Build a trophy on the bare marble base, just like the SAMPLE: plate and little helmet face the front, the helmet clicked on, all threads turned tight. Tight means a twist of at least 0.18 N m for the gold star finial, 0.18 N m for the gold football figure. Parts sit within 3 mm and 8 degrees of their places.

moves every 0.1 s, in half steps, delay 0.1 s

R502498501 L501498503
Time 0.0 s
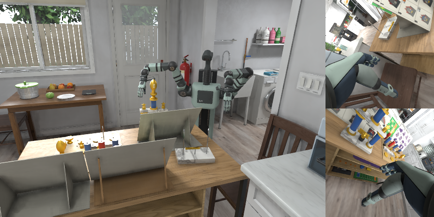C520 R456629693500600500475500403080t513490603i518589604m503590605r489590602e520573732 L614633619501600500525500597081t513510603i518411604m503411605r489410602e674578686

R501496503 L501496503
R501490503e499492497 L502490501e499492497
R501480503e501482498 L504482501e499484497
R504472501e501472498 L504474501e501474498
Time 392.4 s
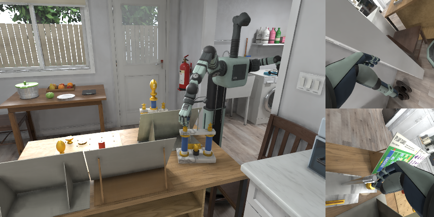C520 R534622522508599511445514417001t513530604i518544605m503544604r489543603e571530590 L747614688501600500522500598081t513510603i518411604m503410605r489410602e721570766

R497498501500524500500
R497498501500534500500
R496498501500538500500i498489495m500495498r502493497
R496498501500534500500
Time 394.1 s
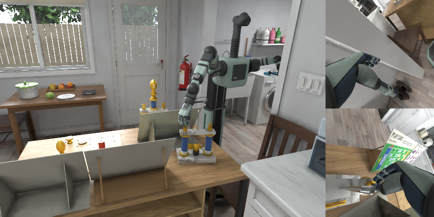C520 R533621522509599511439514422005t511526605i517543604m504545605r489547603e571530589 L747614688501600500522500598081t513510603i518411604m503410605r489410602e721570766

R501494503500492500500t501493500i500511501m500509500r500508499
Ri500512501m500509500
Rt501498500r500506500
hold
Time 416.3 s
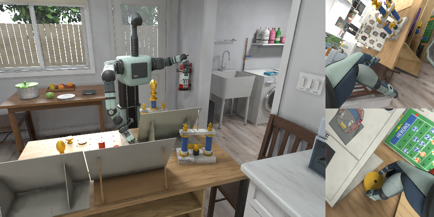C520 R456673554534593517548499412033t513507604i513570605m505537560r492534553e412567584 L547614712501600500511500599081t513510603i518411604m503410605r489410602e512570786

R468408469500508500500r500500498
R462402461500510500500m500500497r500500498
R459404458502512501500
R459402458502512501500m500500498r500500498
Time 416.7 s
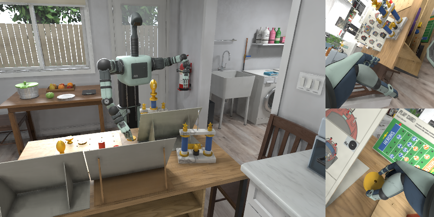C520 R449654547534593515542499409033t513507604i512569606m505537556r492534551e406550585 L547614712501600500511500599081t513510603i518411604m503410605r489410602e512570786

R458402455500512500500m500500498r500500498
R458404455500510500500
R456406453500510500500
R452410451500512500500t500514499m500501498r500501499
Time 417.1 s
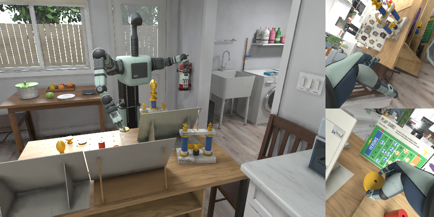C520 R440633537535593513534500406033t513507604i512569606m505537554r492534549e399535590 L547614712501600500511500599081t513510603i518411604m503410605r489410602e512570786

R451412449500512500500
R448414446500512500500
R447416441500512500500
R445418441500512500500t501514499r500501499
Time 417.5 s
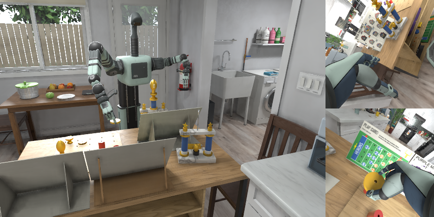C520 R430615526536593509526500403033t512507604i512569606m505538552r492535548e392526595 L547614712501600500511500599081t513510603i518411604m503410605r489410602e513570786

R443422440500510500500
R443422440500510500500
R443424440500512500500
R442426438498512499500
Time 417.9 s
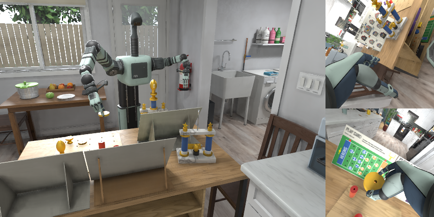C520 R418599513537593507518500402033t512507604i512569606m505538552r492536547e387524597 L547614712501600500511500599081t513510603i518411604m503410605r489410602e513570786

R439434435498512499500
R436454429499512502500
R437476428499510502500
R453490449500508500500
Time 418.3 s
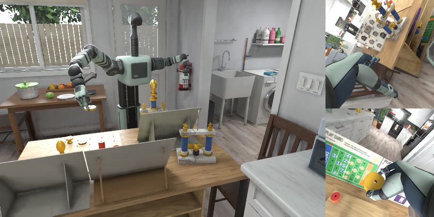C520 R406587499537593504509500400033t512507604i512569606m505538552r492536547e384530594 L547614712501600500511500599081t513510603i518411604m503410605r489410602e513570786

R475494480
hold
hold
R503496505
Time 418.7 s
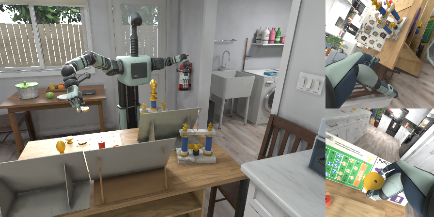C520 R401586494537593503507500400033t512507604i512569606m505538552r492536547e382539590 L547614712501600500511499599081t513510603i518411604m503410605r489410602e512570786

hold
hold
R500500500
R501498503
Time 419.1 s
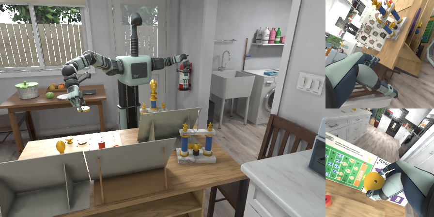C520 R401586494537593503507500400033t512507604i512569606m505538552r492536547e383539590 L547614712501600500511500599081t513510603i518411604m503410605r489410602e513570786

hold
hold
hold
B501501500
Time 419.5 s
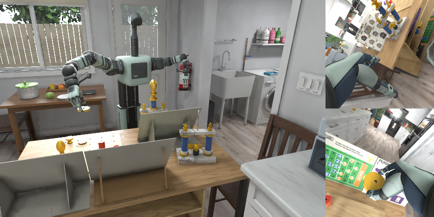C520 R402586494537593502507500400033t512507604i512569606m505538552r492536547e383539590 L547614712501600500511500599081t513510603i518411604m503410605r489410602e512570786

B503507502
B506515506
B509525510
B513534513
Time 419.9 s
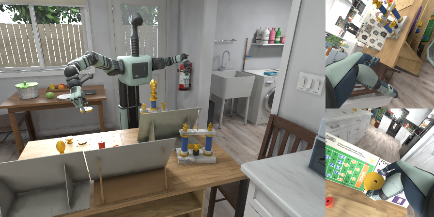C520 R407587494538593503508500400033t512507604i512569606m505538552r492536547e387539590 L550614713501600501510499600081t513510603i518411604m503410605r489410602e515570788

B516543516
B519550519
B521556521
B523560522
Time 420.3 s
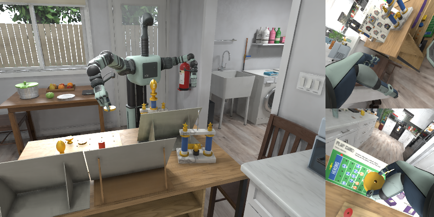C520 R438586498537593505513500401033t512507604i512569606m505538552r492536547e410539593 L570614724501600500505499600081t513510603i518411604m503410605r489410602e529570795

B524564524
B525565525
B525566525
B524566525
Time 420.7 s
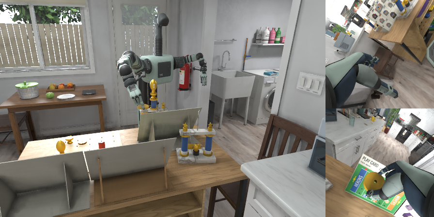C520 R480586506537593507520500402033t512507604i512569606m505538552r492536547e444539598 L596614741501600501498499600081t513510603i518411604m503410605r489410602e549570808

B524565524
B523561523
B521555521
B518549519
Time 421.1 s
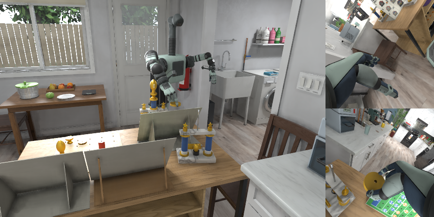C520 R521586517536593510526500404033t512507604i512569606m505538552r492536547e479539606 L621614759500600500491500600081t513510603i518411604m503410605r489410602e569570823

B516542516
B514535513
B510526510
B506517507
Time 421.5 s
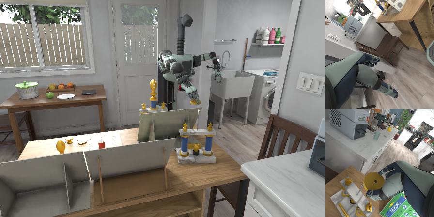C520 R547586525535593511531500405033t512507604i512569606m505538552r492536547e503539613 L635614772500600500486500599081t513510603i518411604m503410605r489410602e582570834

B503508503
hold
hold
Rt502514499
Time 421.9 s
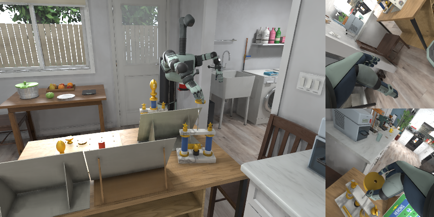C520 R551586527536593512531500405033t512507604i512569606m505538552r492536547e509539615 L638614774500600500486500599081t513510603i518411604m503410605r489410602e585570837

hold
hold
hold
hold
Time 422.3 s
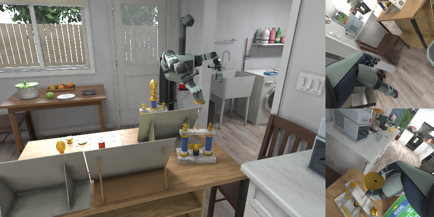C520 R551586527536593512531500405033t513507604i512569606m505538552r492536547e509539615 L638614774500600501485500599081t513510603i518411604m503410605r489410602e585570837

hold
R496528499
R497552495
R497544495
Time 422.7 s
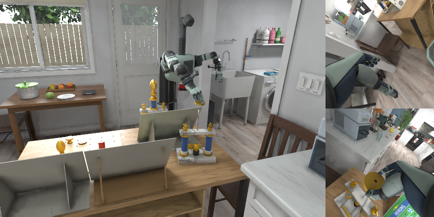C520 R551590526536593512531500405033t513507604i512569606m505538552r492536547e509540614 L637614774501600500486500599081t513510603i518411604m503410605r489410602e585570837

R498516499
R499500504
hold
R499496504499500502500
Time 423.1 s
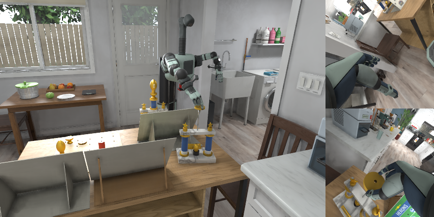C520 R551594525536593512531500405033t513507604i512569606m505538552r492536547e509543613 L638614773500600501486500599081t513510603i518411604m503410605r489410602e585570837

hold
R497500501498500499500
R492504504497500497500
R490508505
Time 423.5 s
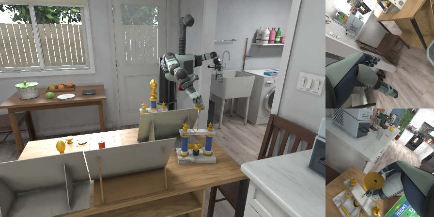C520 R551594526535593511531499405033t513507604i512569606m505538552r492536547e509543613 L638614774500600501486500599081t513510603i518411604m503410605r489410602e585570837

R494510505499500497500
R497512503
R499516502
R499514502
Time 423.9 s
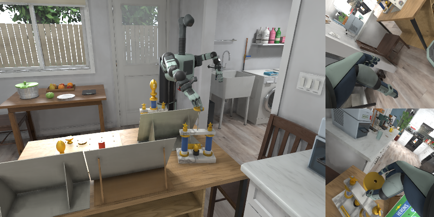C520 R550597526537592510531498405033t513507604i512569606m505538552r492536547e508542614 L638614774501600501486500599081t513510603i518411604m503410605r489410602e585570837

hold
hold
hold
hold
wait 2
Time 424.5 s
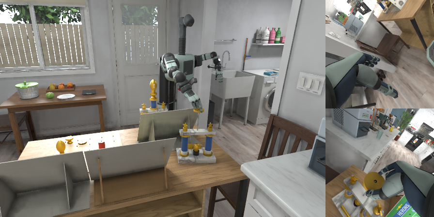C520 R550598526537592510531498405033t513507604i512569606m505538552r492536547e508543613 L638614774500600501485500599081t513510603i518411604m503410605r489410602e585570837

R497498501t500514499
hold
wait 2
R499532504
R499568504
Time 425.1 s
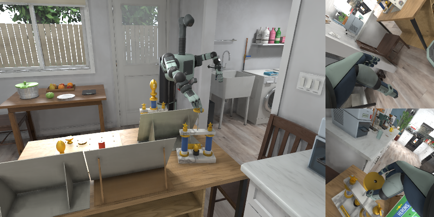C520 R550598526537592510531498405033t512507604i512569606m505538552r492536547e508543613 L638614774500600501486500599081t513510603i518411604m503410605r489410602e585570837

R499586502
R499584502
R499584502
R497578503
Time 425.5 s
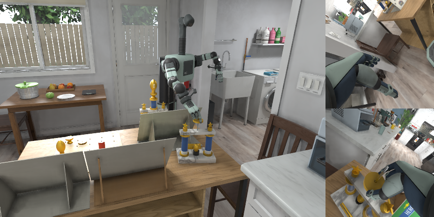C520 R550616526537592511531498405033t512507604i512569606m505538552r492536547e509552611 L638614773500600501486500599081t513510603i518411604m503410605r489410602e585570837

R497558503
R499536502t500510500i501490499
R499516502t500503500i500496500
R499506504t500499500i500501500
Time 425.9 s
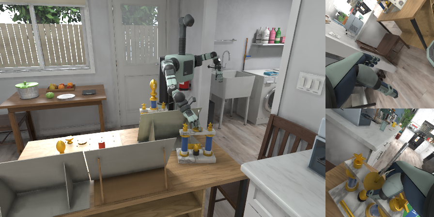C520 R550628526537592510531498405034t512507605i512569606m505538552r492536547e509562610 L638614774500600501486500599081t513510603i518411604m503410605r489410602e585570837

hold
Ri500501500
Rt500499500i500501500
Rt500497500i500503500
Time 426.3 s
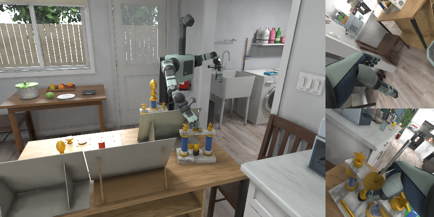C520 R550628526537592510531498405036t512506604i512572606m505538552r492536547e509563610 L638614774500600501485500599081t513510603i518411604m503410605r489410602e585570837

Rt500493500i500507500m500499503r500499502
Rt500492500i500509500m500499506r500499504
Rm500499507r500499504
Rm500499506r500499505
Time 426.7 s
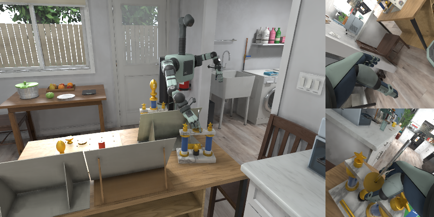C520 R550628526537592510531498405047t512499605i512580606m505537556r492535550e509563610 L638614774500600501486500599081t513510603i518411604m503410605r489410602e585570837

R490480499t501500500m500500504r500499504
R475456494m500500503r500499504
R459438489500506500500t500504500i500497500
R451432489499514497500t500507500i500493500
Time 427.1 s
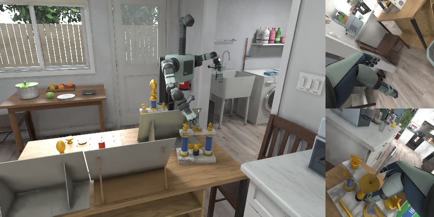C520 R547623525537592510531498405048t513498605i512581606m505536562r492534555e508560610 L638614773500600501486499599081t513510603i518411604m503410605r489410602e585570837

R447438488499524496500t500505500i500491500
R445452487499530496500t500504500i500497500
R438470484499532496500t500504500i500497500
R430488482498534493500t500504500i500498500
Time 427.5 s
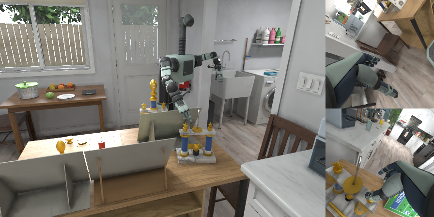C520 R536611521541591503514497401039t513503605i512574606m505536562r492534555e503549612 L637614774500600501486500599081t513510603i518411604m503410605r489410602e585570837

R426504481498534493500t500501500i501500500
R426512483498534493500t501505500i501495500m500500499r500500499
R428518483499534496500t500501500i500500499m500500501r500500501
R430522482499534496500t500502500i500499500m500500501r500501500
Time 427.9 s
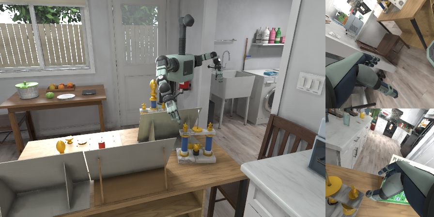C520 R521613517545589491489496401033t513507605i513571606m505536562r492534555e497547613 L637614774500600501486500599081t513510603i518411604m503410605r489410602e585570837

R451518489499524496500t500499500m500500501r500500501
R478508497499510497500
hold
hold
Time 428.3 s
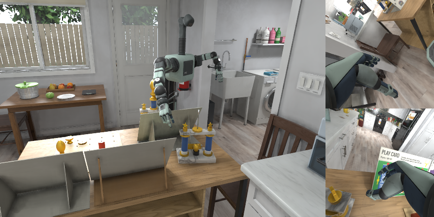C520 R512616514545588485475496403033t513507605i513571606m505536563r492534556e494550613 L637614773501600501486500599081t513510603i518411604m503410605r489410602e586570837

hold
hold
B499497499
B496491497
B492482494
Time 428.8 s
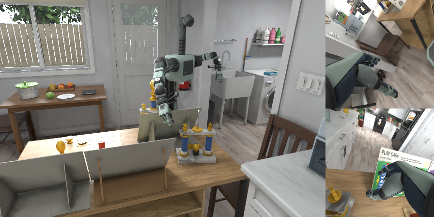C520 R512615514545588485475496403034t513507605i513571606m505536563r492534556e494550613 L637614773500600500486500599081t513510603i518411604m503410605r489410602e585570837

B489474491
B485466488
R490504497 B482459485
B479451483
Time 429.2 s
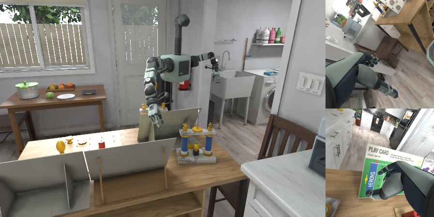C520 R494615509544588484472496404034t513507605i513571606m505536563r492534556e481550609 L627614765500600500489500599081t513510603i518411604m503410605r489410602e578570831

B477446482
B474442480
B473439478
B471436477
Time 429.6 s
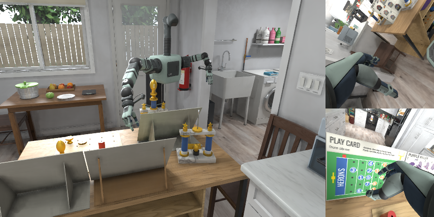C520 R458616501544588481467496406034t513507605i513571606m505536563r492534556e453550602 L605614749500600500494500600081t513510603i518411604m503410605r489410602e561570819

B471434477
B471434477
B471435477
B472437478
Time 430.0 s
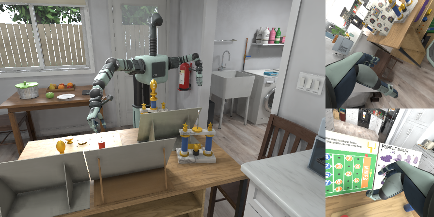C520 R414616494542588478461496408034t513507605i513571606m505536563r492534556e416550595 L578614732501600501501499600081t513510603i518411604m503410605r489410602e539570804

B474440479
B475444480
B477450482
B481456485
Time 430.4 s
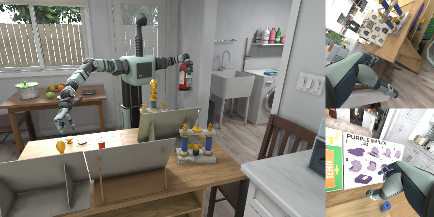C520 R375616491541588476455496411034t513507605i513571606m505536563r492534556e382550592 L553614718501600501507499600081t513510603i518411604m503410605r489410602e518570792

B484462487
B487470489
B490478492
B494487495
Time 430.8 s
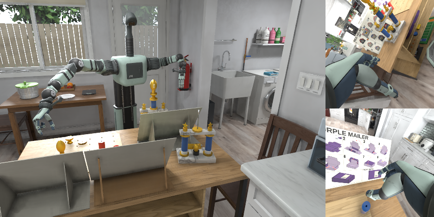C520 R351616490540588474452496412034t513507605i513571606m505536563r492534556e361550590 L537614710501600501511499599081t513510603i518411604m503410605r489410602e504570785

hold
hold
hold
hold
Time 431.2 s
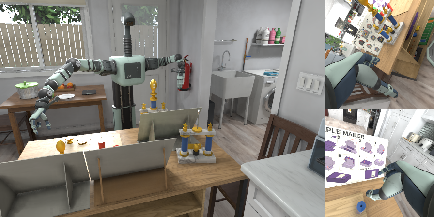C520 R348615490540588474451496413034t513507605i513571606m505536563r492534556e356550590 L535614710501600500511500599081t513510603i518411604m503410605r489410602e501570784

hold
hold
hold
hold
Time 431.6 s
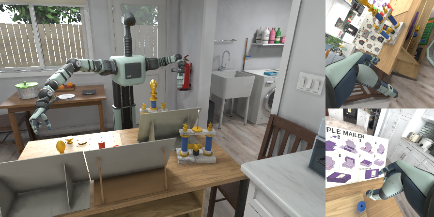C520 R348616490540588474451496413034t513507605i513571606m505536563r492534556e356550590 L535614709501600500511499599081t513510603i518411604m503410605r489410602e501570784

hold
R505522518499512497500
R506550533497526495500
R505566537497532495500
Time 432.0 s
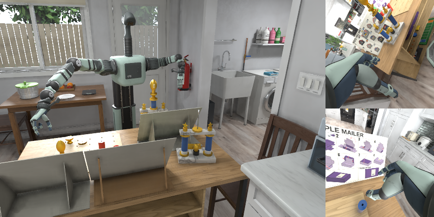C520 R349619492539587471446497416034t513507605i513571606m505536563r492534556e356549591 L535614709501600500511500599081t513510603i518411604m503410605r489410602e501570784

R505572531497532497500
R505576525497530495500
R505578523497530495500
R503576522497532495500
